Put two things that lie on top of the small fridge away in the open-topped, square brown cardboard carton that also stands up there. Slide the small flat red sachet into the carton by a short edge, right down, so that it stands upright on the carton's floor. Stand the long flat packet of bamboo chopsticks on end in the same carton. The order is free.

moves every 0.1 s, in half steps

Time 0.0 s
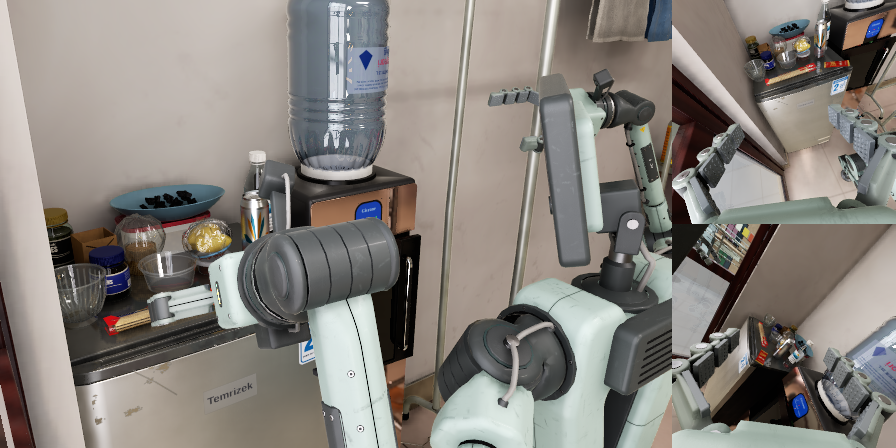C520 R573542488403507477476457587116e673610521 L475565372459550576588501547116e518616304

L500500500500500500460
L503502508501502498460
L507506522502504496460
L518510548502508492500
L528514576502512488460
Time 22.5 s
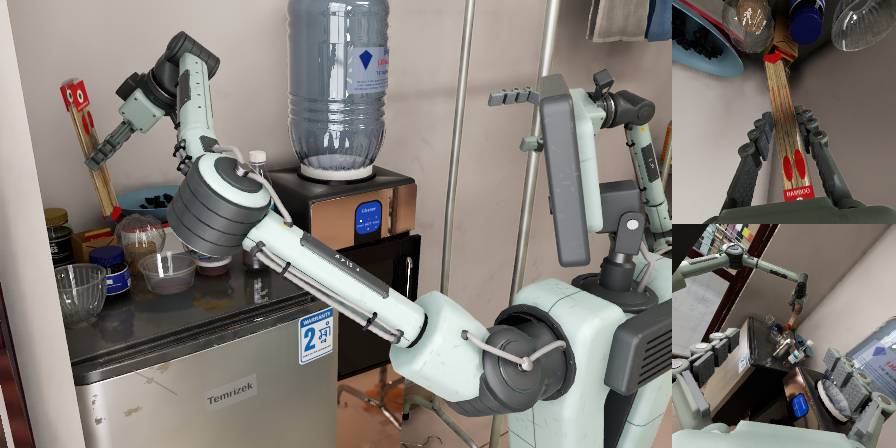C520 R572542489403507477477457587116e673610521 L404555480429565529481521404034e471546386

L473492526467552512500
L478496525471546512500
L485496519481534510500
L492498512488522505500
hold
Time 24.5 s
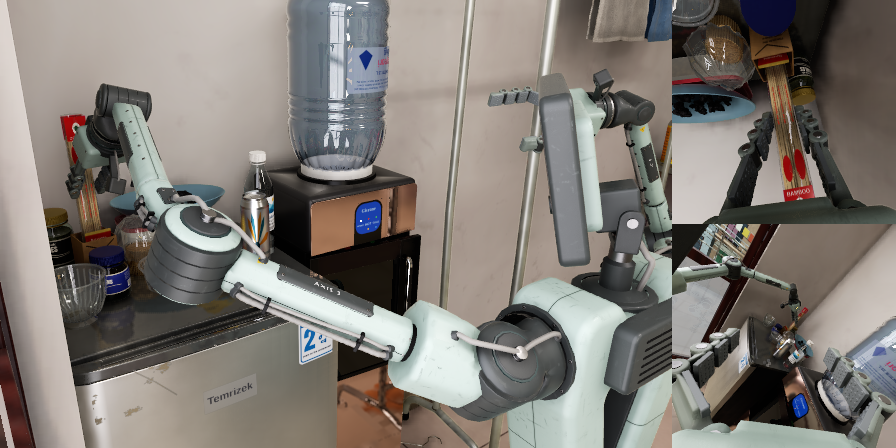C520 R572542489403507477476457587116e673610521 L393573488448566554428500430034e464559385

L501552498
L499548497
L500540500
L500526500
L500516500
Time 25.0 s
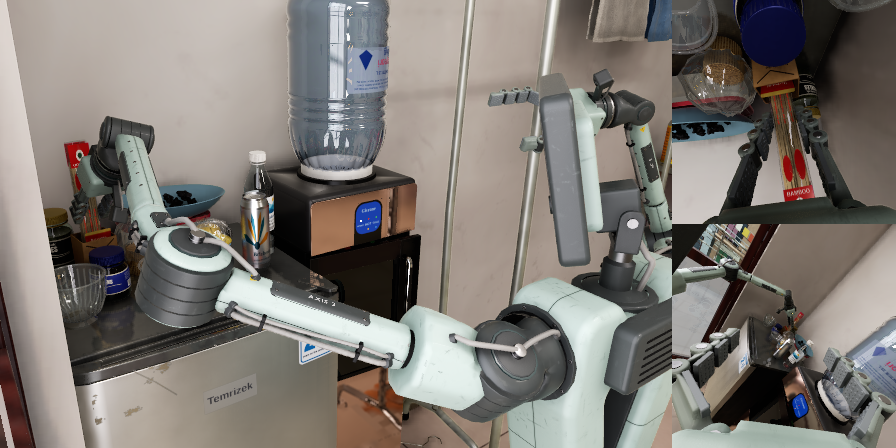C520 R572542489403507477476457587116e673610521 L393584488448566554428500430034e462564381

L502508501
hold
hold
hold
L500500500500500500515
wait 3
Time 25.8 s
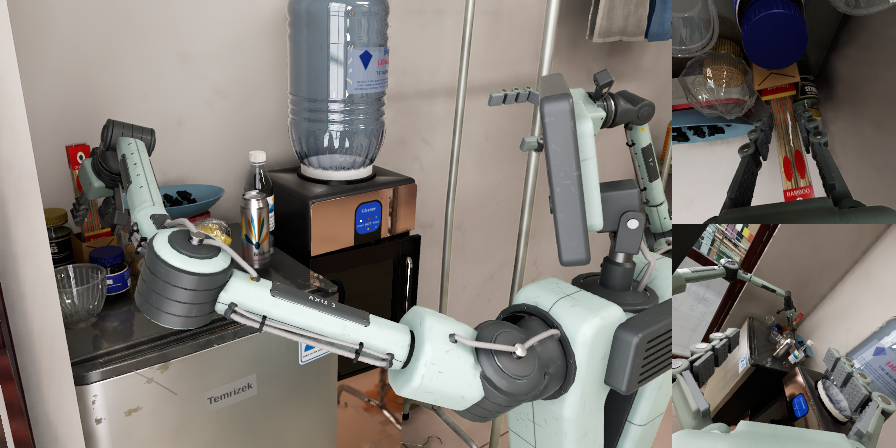C520 R573542488403507477476457587116e673610521 L393585488448566554428500430036e462564381

hold
hold
L502496496
L506492492
L515480485
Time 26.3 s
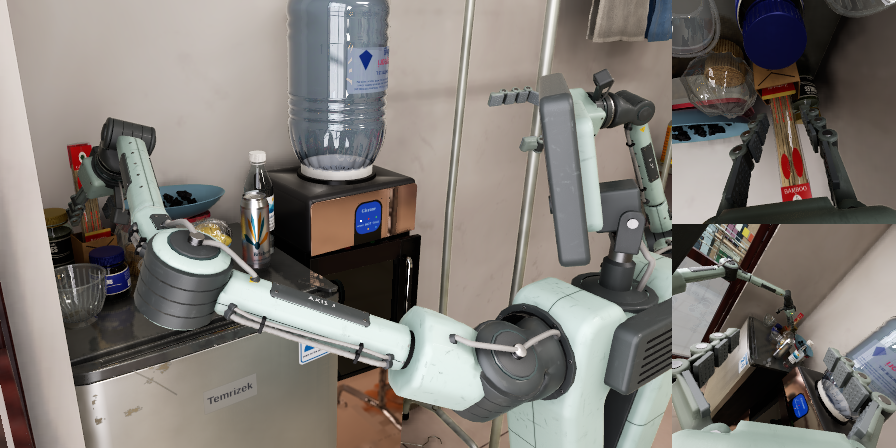C520 R572542488403507477476457587116e673610521 L394584487448566554428500430049e462564380

L524468476
L530458468e508488468
L531452466e509484469
L531450466
L529452470
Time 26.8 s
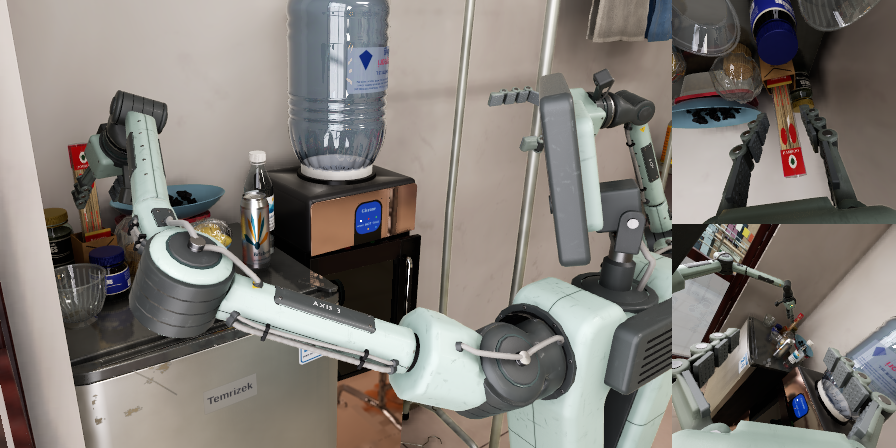C520 R573542488403507477476457587116e673610521 L401572479447566554428500430049e464562372

L524462476
L515476483
L506486492
L501494498
hold
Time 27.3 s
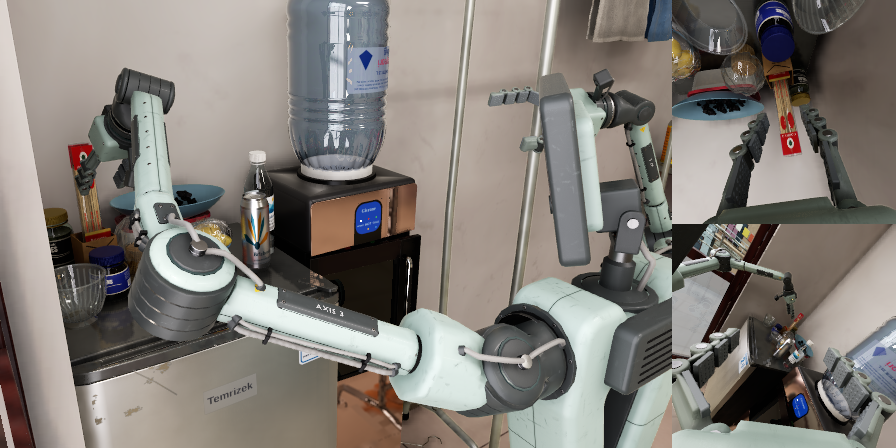C520 R572542488403507477476457587116e673610521 L405566475448566554428500430049e465561370

hold
hold
hold
hold
hold
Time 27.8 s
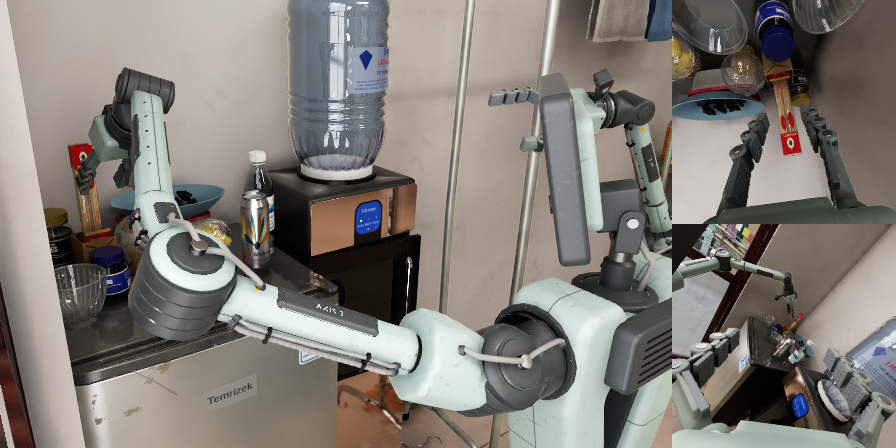C520 R573542488403507477476457587116e673610521 L405566475448566554428500430049e465560370

hold
hold
hold
hold
hold
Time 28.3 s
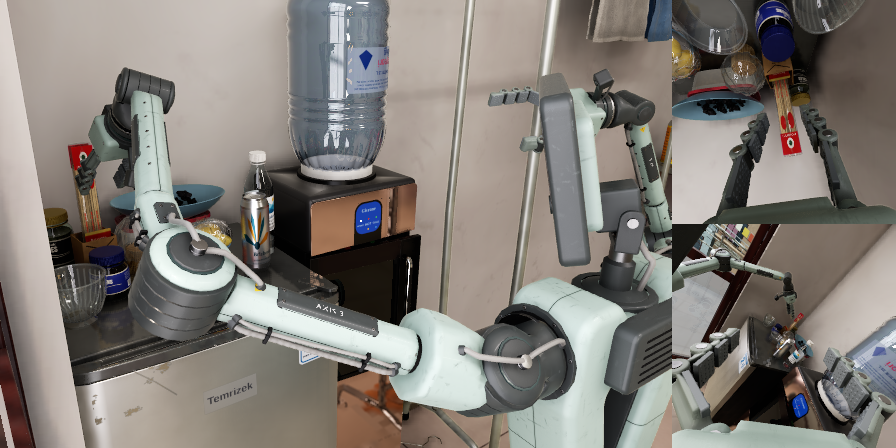C520 R573542488403507477476457587116e673610521 L405566475448566554428500430049e465560370

done
